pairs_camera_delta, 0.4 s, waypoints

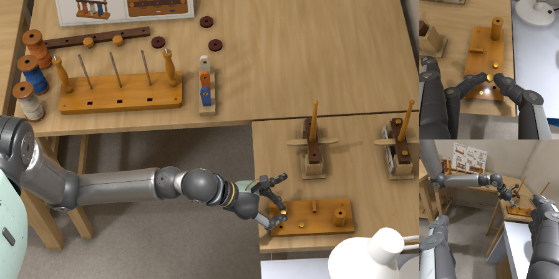R -99 392 1191, 10 -71 70, 93 -19 -32, 126, tips 0 -75 145, 23 74 147, 0 74 147, -23 74 147. L 169 171 1575, 82 29 50, 4 83 -56, 9, tips 0 16 145, 23 -85 142, 0 -11 146, -23 -86 141. Camera 1492, -8 -55 -83

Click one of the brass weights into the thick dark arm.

R: position x=+0 y=+0 z=+0 rotation rx=+0.0 ry=+0.1 rz=+0.0 | L: position x=+24 y=-82 z=+18 rotation rx=-3.6 ry=-2.8 rz=-3.7 grip=-9 thumb thumb_x=+0 thumb_y=-8 thumb_z=-3 index index_x=+0 index_y=-4 index_z=-2 middle middle_x=+0 middle_y=+11 middle_z=-5 ring ring_x=+0 ring_y=+8 ring_z=+4
